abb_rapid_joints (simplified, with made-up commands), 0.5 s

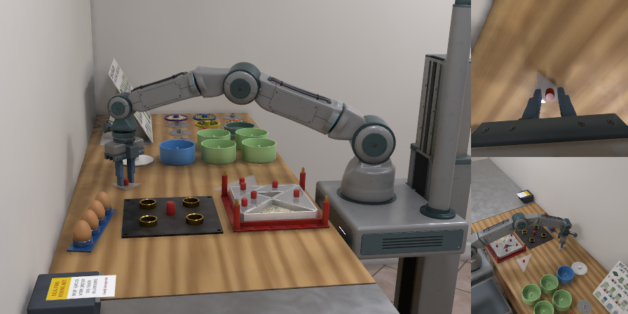R joints 13 63 -9 47 8 70 29, 728 -198 23, 0 0 -100, -75 -66 0, 28. Torso joints 457. Base. Camera 672 1470 609, -15 -94 -30, -99 15 2
MoveAbsJ [13.2,62.7,-8.6,47.3,8.2,70.4,28.6], v10, fine, tool0;
g_MoveTo 28.2;
Set_torso [457.4];
Set_base [0.0,0.0,0.0];

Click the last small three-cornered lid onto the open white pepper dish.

MoveAbsJ [13.3,62.7,-8.6,47.0,8.2,70.7,28.6], v10, fine, tool0;
g_MoveTo 0.2;
Set_base [-0.1,0.0,0.0];
